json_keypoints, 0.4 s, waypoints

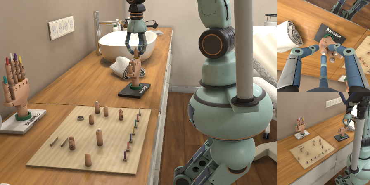R 314 -187 190, -2 0 -100, 20 98 0, 30, tips 0 -23 146, 21 11 147, -20 11 146. Base. Camera 150 1108 482, 12 -93 -36, -99 -12 -1
{"arm": {"points": [316.4, -187.4, 309.5, 308.9, -211.9, 189.7, 318.8, -162.8, 189.5], "thumb": [0.0, -23.2, 146.4], "index": [20.5, 11.3, 146.6], "middle": [-19.6, 11.2, 146.2]}, "base": [0.0, 0.0, 0.000]}

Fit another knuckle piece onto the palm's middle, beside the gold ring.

{"arm": {"points": [316.6, -182.0, 339.6, 309.1, -206.4, 219.7, 319.0, -157.4, 219.5], "thumb": [0.0, -23.1, 146.3], "index": [19.5, 11.5, 146.6], "middle": [-19.7, 11.1, 146.1]}, "base": [0.1, 0.0, 0.000]}
